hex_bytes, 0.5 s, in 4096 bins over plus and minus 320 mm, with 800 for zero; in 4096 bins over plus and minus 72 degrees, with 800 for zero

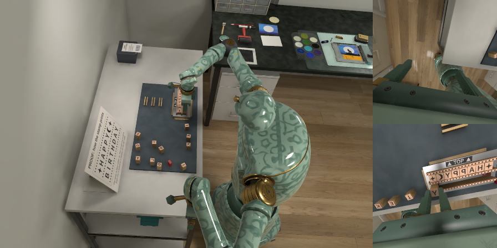R 78 1258 1035, 0 100 0, 3 0 100, 19. L 98 1154 437, 0 100 1, 11 -1 99, 110. Base. Camera 2165, 5 80 59, 100 -7 0

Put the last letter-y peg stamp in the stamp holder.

803800892800800800FFF800800800800800800000800800800
